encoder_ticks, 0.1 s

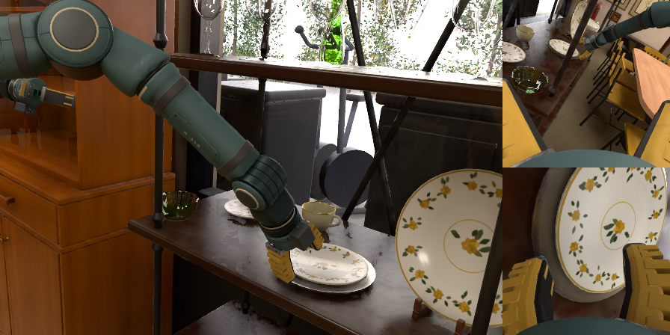R joints 12 67 -41 63 75 31 8, 717 -487 50, 57 0 -82, 82 0 57, 56. L joints 22 29 -1 129 84 69 32, 481 137 267, 40 -91 -7, -87 -40 29, 87. Torso joints 171. Camera 168 -971 412, 63 73 -26, 77 -64 7
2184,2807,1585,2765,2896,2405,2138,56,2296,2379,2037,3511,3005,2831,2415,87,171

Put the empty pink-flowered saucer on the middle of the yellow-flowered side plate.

2184,2802,1588,2773,2898,2402,2131,54,2295,2379,2037,3512,3005,2831,2415,87,171
